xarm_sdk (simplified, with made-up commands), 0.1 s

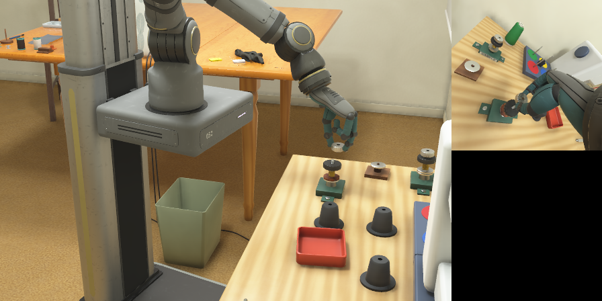R 494 -80 103, 0 1 -100, 97 -22 0, 11, tips 13 23 105, 13 56 106, 6 37 53. Base. Camera 842 -1147 544, -45 80 -38, 87 49 0
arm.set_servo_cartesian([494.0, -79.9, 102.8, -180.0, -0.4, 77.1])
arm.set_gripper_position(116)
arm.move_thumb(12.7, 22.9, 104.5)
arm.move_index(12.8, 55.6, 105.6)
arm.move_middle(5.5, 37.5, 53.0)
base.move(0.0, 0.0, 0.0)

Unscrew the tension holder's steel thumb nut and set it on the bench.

arm.set_servo_cartesian([506.4, -71.4, 103.7, -180.0, -0.3, 64.3])
arm.set_gripper_position(0)
arm.move_thumb(13.7, 37.8, 100.0)
arm.move_index(15.5, 37.9, 99.8)
arm.move_middle(5.5, 37.1, 53.8)
